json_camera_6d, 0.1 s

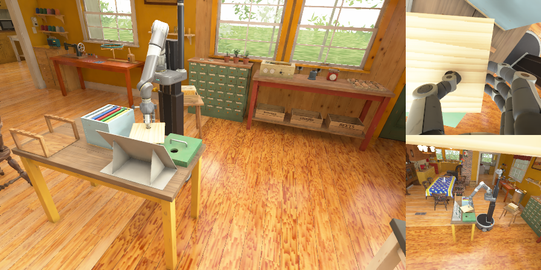R -388 -78 1549, -5 84 54, -13 -54 83, 50, tips 0 -38 175, 30 36 178, 0 36 178, -30 35 178. Base. Camera 844, 4 -87 -49
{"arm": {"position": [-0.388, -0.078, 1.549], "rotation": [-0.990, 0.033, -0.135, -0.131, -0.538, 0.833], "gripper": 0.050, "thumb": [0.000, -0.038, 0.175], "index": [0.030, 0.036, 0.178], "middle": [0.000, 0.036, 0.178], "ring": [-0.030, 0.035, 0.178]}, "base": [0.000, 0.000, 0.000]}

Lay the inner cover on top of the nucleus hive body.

{"arm": {"position": [-0.397, -0.104, 1.519], "rotation": [-0.932, 0.142, -0.334, -0.358, -0.512, 0.781], "gripper": 0.035, "thumb": [0.000, -0.011, 0.167], "index": [0.030, 0.021, 0.175], "middle": [0.000, 0.021, 0.175], "ring": [-0.030, 0.021, 0.175]}, "base": [0.000, 0.000, 0.000]}
